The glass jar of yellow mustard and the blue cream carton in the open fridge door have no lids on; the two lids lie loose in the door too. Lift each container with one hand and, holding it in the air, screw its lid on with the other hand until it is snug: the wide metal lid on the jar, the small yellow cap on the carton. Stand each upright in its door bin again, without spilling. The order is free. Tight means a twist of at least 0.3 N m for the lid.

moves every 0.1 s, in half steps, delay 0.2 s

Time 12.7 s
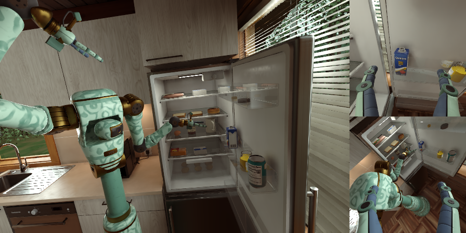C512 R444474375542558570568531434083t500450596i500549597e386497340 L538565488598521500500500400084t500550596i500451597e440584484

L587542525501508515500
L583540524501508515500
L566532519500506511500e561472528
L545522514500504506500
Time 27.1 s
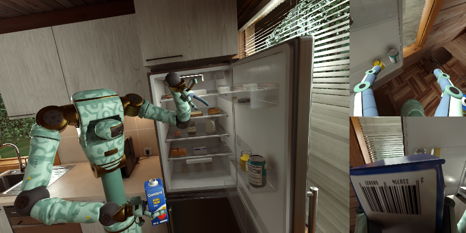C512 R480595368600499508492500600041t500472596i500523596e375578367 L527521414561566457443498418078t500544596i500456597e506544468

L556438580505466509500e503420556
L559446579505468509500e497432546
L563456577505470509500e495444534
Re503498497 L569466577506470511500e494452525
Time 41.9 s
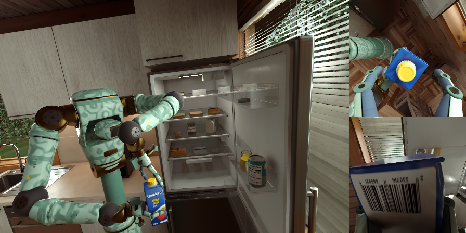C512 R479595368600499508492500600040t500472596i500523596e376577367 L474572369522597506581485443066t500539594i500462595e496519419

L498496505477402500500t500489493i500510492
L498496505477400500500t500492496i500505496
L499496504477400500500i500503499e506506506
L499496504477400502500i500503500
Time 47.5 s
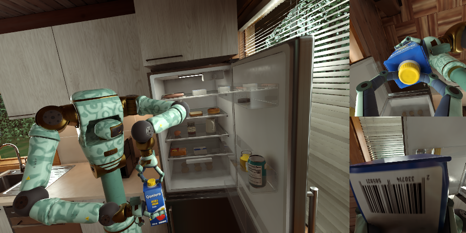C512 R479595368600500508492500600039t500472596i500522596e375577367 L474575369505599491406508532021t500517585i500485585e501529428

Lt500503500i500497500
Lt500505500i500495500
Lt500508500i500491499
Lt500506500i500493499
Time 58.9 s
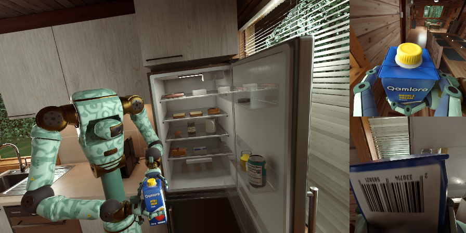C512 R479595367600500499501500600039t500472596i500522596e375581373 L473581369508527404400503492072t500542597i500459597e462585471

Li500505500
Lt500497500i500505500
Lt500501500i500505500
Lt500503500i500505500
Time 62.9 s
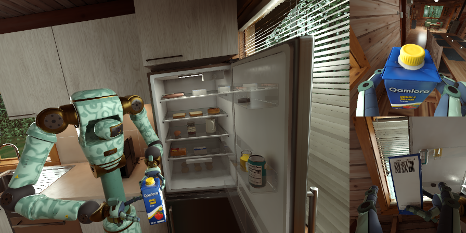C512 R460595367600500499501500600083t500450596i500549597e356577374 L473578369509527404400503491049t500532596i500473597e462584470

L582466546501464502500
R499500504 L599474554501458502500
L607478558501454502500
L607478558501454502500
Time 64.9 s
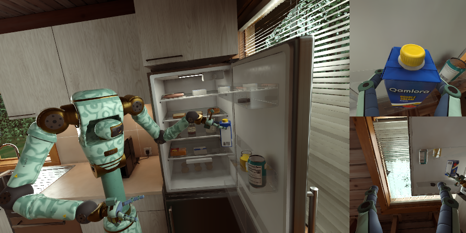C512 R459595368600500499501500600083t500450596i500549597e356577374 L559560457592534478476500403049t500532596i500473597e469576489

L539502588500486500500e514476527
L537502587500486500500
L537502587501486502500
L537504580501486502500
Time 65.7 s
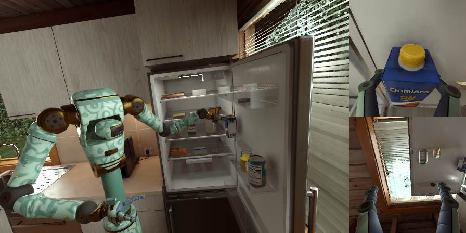C512 R459595368600500499501500600083t500450596i500549597e356576374 L576565490594534496495500400049t500532596i500473597e475568496

L494560500
L496550499
L496536499
L496524499
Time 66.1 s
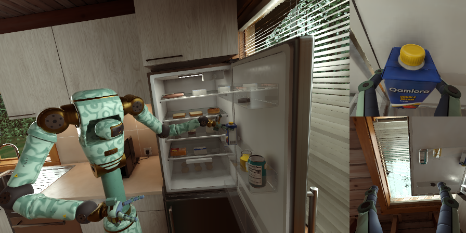C512 R459595368600500499501500600083t500450596i500549597e356576374 L576578491594534497496500400049t500532596i500473597e473571494

L496512499
hold
L496496499
hold
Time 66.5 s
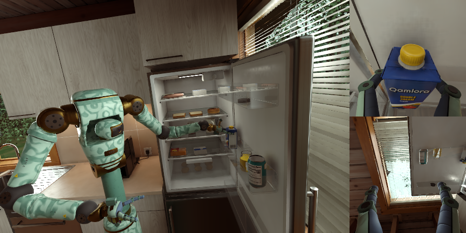C512 R459595368600500499501500600083t500450596i500549597e356576374 L576582491594534497496500400049t500532596i500473597e473572493

hold
hold
hold
R495500498 L493494498
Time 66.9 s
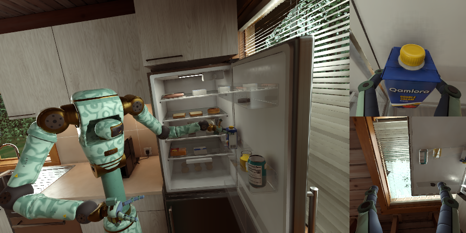C512 R459595368600500499501500600083t500450596i500549597e356576374 L576582491594534497496500400049t500532596i500473597e473572493

hold
L496496499
hold
hold
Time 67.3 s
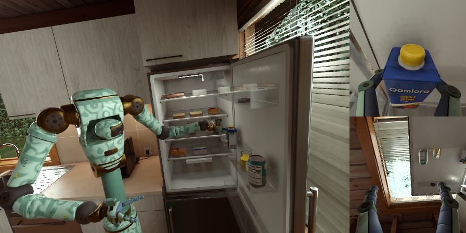C512 R459595367600500499501500600083t500450596i500549597e356576374 L576582491594534497496500400049t500532596i500473597e472572493

L496500501
L496504499
L496502499
hold
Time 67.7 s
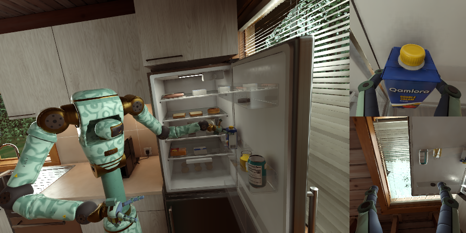C512 R459595367600500499501500600083t500450596i500549597e356576374 L576582491594534497496500400049t500532596i500473597e472572493

hold
hold
hold
hold
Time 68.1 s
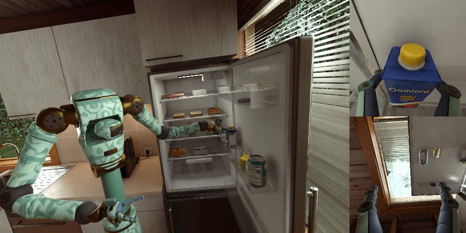C512 R459595367600500499501500600083t500450596i500549597e356576374 L576582491594534497496500400049t500532596i500473597e472572493

Lt500491500i500515498
Lt500499500i500500501
Lt500502500i500498500
Lt500504500i500497500
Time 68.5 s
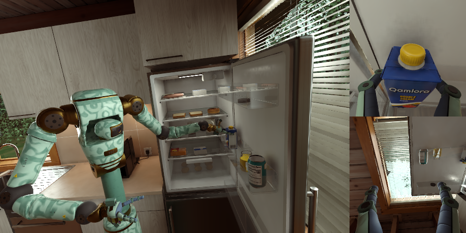C512 R459595367600500499501500600083t500450596i500549597e356576374 L576582491594534497496500400051t500532597i500471597e472572493

Lt500510500i500490500
Lt500514500i500478498
Lt500511500i500480498
Lt500508500i500490499
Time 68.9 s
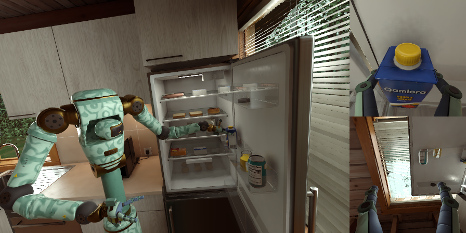C512 R459595367600500499501500600083t500450596i500549597e356576374 L576583491594534497496500400072t500542597i500459597e472572493

Li500499500
L496498501t500501500i500503501
hold
hold
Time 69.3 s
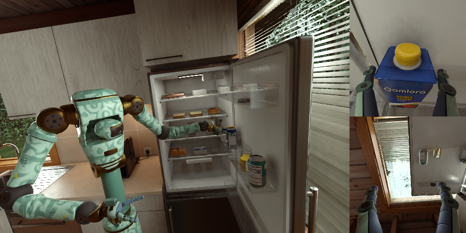C512 R459595367600500499501500600083t500450596i500549597e356576374 L576583491594534497496500400084t500550597i500450596e472572493

hold
hold
L487494500
L473488501
L454482501
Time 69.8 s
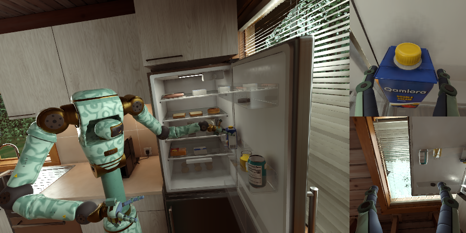C512 R459595367600500499501500600083t500450596i500549597e356576374 L575582491594534497496500400084t500549597i500451597e472572493

L436474499
L438470479499502504500
L455466450500502511500
L477468421502504516500e514508478
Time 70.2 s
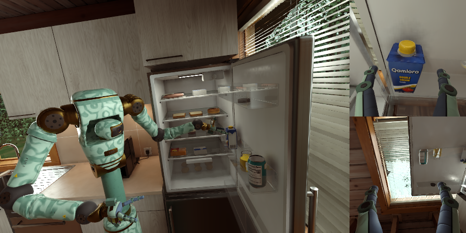C512 R459595367600500499501500600083t500450596i500549597e356576374 L564578489593536496496500400084t500549597i500451597e462576495

L490474400502506523500e537502472
L496480391504506528500e553496464
L496486391503506533500e562490459
L494488392503506533500e565484456
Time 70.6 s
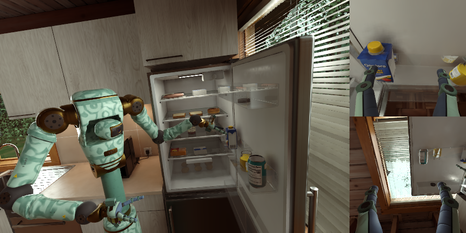C512 R459595367600500499501500600083t500450596i500549597e356576374 L561573469586550494492500400084t500549597i500451597e469577488

L492488393503506533500
L491486391502506531500
L493484390504506528500
L494486405504506524500
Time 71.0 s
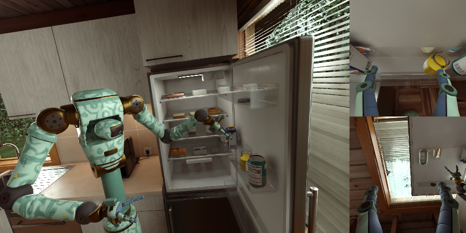C512 R459595367600500499501500600083t500450596i500549597e356576374 L560571445571570492488500401084t500549597i500451597e483573477

L495488425502504516500
L494490453499502509500
hold
L496498499
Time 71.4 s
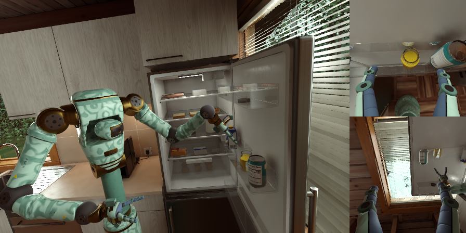C512 R459595367600500499501500600083t500450596i500549597e356576374 L560569428561579491485500401084t500549597i500451597e490569464

L497500503500500500500
hold
L502508499t500498501i500504502
L508522499t500492503i500514504
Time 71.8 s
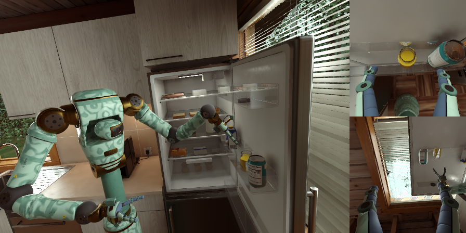C512 R459595367600500499501500600083t500450596i500549597e356576374 L560569428561579491485500401084t500549597i500451597e490569464

L515540499t500498500i500504501
L521560499t500492502i500512503
L525570498t500486502i500521501e495504498
L527570499t500503498i500494497
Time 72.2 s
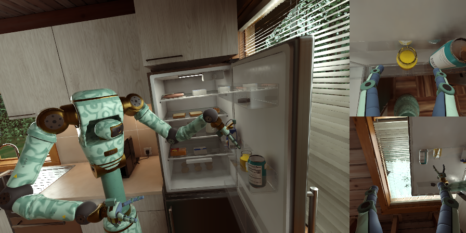C512 R459595367600500499501500600083t500450596i500549597e356576374 L563578428561579491485500401074t500544598i500459599e489570463

L525560500t500502499i500498499
L525548498t500510497i500484496
L520534497
L514524497
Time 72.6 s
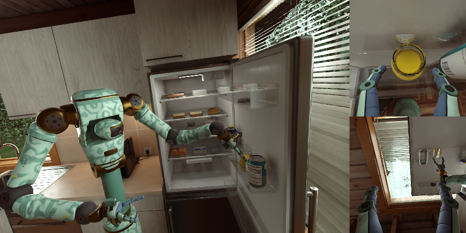C512 R459595367600500499501500600083t500450596i500549597e356576374 L569591427561579491485500401071t500543598i500461599e489570462

L508514499t500502499i500496499
hold
hold
hold
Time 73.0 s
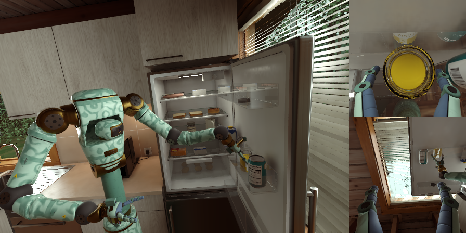C512 R459595367600500499501500600083t500450596i500549597e356576374 L572595427561579491485500401083t500547596i500453597e490569460

hold
hold
hold
L499498503
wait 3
Lt500494500i500505500
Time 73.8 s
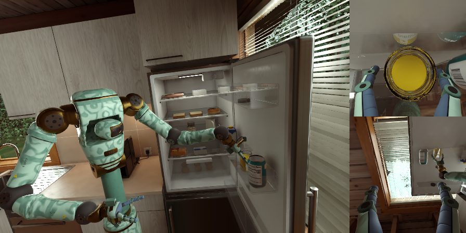C512 R459595367600500499501500600083t500450596i500549597e356576374 L572595427561579491485500401083t500547596i500453597e490569460

L496496501
Li500504500
Lt500497500i500504500
L496498501i500504500
Lt500498500i500504500
Lt500498500i500504500
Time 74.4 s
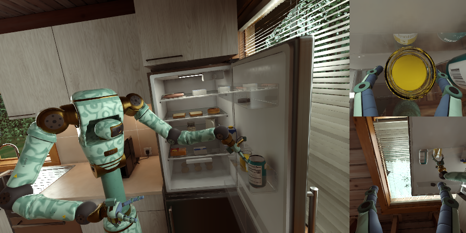C512 R459595367600500499501500600083t500450596i500549597e356576374 L572595427561579491485500401069t500540597i500460597e490569460

Lt500497500i500504500
Lt500497500i500504500
Lt500497500i500504500
Lt500497500i500504500
Li500504500
Lt500502500i500504500
Lt500494500i500511499
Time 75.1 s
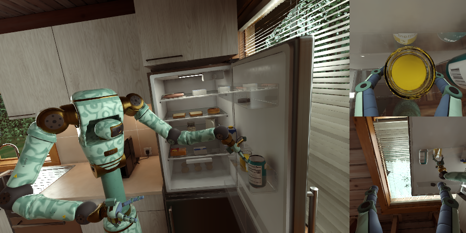C512 R459595367600500499501500600083t500450596i500549597e356576374 L572595427561579491485500401058t500535596i500467597e490569460

Lt500480498i500530494
Lt500467492i500542482
Lt500466491i500544479
Lt500464488i500545476
Lt500465489
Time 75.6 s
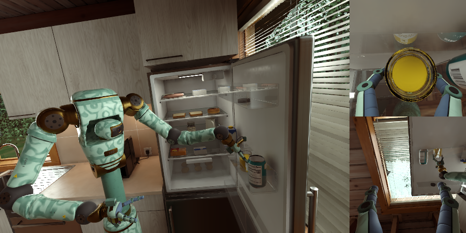C512 R459595367600500499501500600083t500450596i500549597e356576374 L572595427561579491485500401052t500533596i500470597e490569460

hold
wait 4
L496478501
L496456501
L498432501
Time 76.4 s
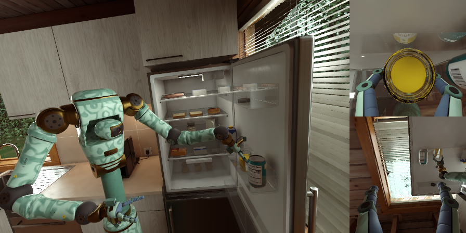C512 R459595367600500499501500600083t500450596i500549597e356576374 L572594427561579491485500401052t500532596i500470597e490569460

L494414502
L481414500500502500500
L464430500500504500500e507494513
L431454497500508500500
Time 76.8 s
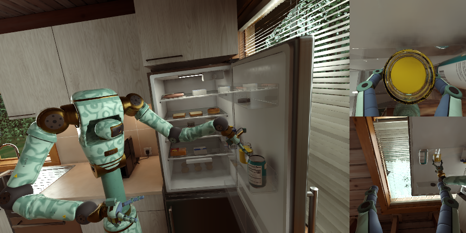C512 R459595367600500499501500600083t500450596i500549597e356576374 L572580427561579491485500401052t500532596i500470597e493566460

L402478494500514500500
L390490490500518500500
L392494481500522500500
L404498462500530500500
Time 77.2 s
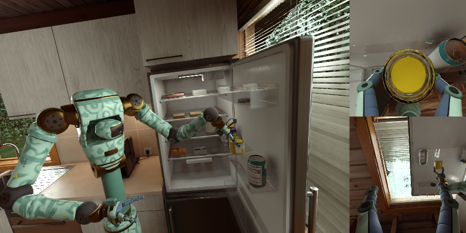C512 R459595367600500499501500600083t500450596i500549597e356576374 L556572426560579486477500403052t500532596i500470597e487572466

L416502442498540501500e477516502
L424502433498546501500e486510496
L425504431500546500500e490508489
L427504430500546500500
